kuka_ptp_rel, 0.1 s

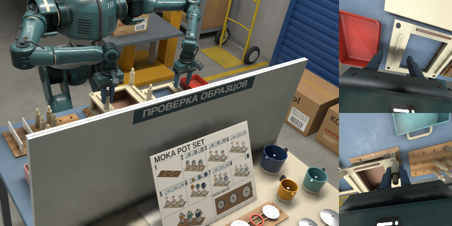R joints 87 34 -86 106 -92 93 -108, 430 -106 158, 0 -1 -100, 0 -100 1, 21. L joints 96 83 -116 122 80 -73 41, 334 364 61, 0 0 -100, 1 -100 0, 64. Torso joints 356. Base. Camera 1571 -776 1067, -61 54 -58, 58 80 14

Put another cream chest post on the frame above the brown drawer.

R: PTP_REL {A1 0.04, A2 -0.25, A3 0.04, A4 -0.25, A5 0.04, A6 0.05, A7 0.01}
R: GRIP(12.9)
